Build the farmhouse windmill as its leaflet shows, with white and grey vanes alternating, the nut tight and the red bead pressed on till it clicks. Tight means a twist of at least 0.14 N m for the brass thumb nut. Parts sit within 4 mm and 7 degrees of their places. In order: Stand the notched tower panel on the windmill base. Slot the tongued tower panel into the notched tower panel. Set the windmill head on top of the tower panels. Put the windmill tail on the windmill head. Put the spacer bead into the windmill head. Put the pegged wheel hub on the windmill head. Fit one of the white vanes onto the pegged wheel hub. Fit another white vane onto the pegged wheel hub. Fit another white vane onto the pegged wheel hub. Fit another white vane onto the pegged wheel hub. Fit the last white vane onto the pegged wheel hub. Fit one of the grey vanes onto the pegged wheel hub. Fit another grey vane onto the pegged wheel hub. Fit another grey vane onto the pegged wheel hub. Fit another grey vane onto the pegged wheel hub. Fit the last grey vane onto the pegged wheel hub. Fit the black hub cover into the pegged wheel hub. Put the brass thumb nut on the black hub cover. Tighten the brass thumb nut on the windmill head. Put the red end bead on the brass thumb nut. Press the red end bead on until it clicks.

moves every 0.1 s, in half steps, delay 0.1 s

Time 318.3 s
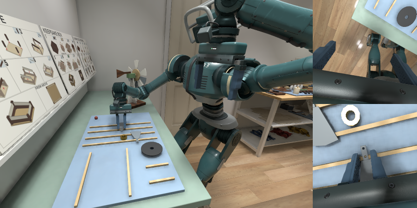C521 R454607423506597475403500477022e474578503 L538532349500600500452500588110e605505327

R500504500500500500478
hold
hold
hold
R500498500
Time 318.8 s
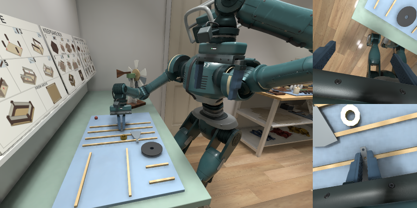C521 R454608423506597475403500477011e474578503 L538532349500600500452500588110e605505327

R500488500
R506474496498496500500
R540458485488482492500
R577446476476468485500
R603438477465458481500
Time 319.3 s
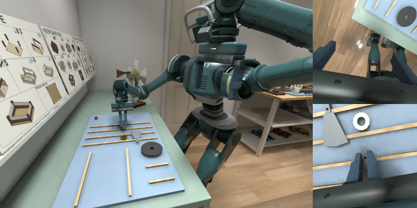C521 R459601421512595470405502468011e474577503 L538532349500600500452500588110e605505327

R612436483459452477500
R612436495453452477500
R606438509449456477500
R599442525443460478500
R587448540439466478500
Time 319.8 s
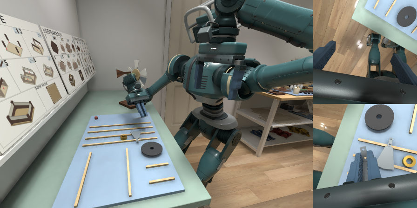C521 R485586419542575449423499436011e480584508 L538532349500600500452500588110e605505327

R576458560435476482500
R562468576434486486500
R546484585442498490500e615508625
R532498587450506493500e614476635
R524506589456512499500e627470615
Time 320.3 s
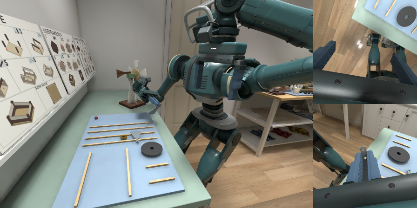C521 R503576436561532428434470431011e504593532 L538532349500600500452500588110e605505327

R516514590462516503500e644480576
R515518594468520507500e653482546
R513524604472524511500e665476526
R511526614476528517500
R507526620483532520500
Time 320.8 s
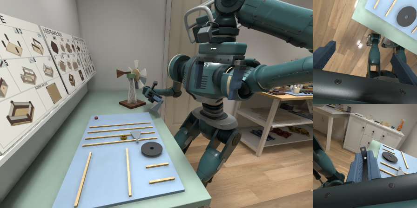C521 R508580464544505410426446460011e542586552 L538532349500600500452500588110e605505326

R507524622489532524500
R503520624495532528500
R499516626499530532500
R495510628505530538500
R489502626509530542500
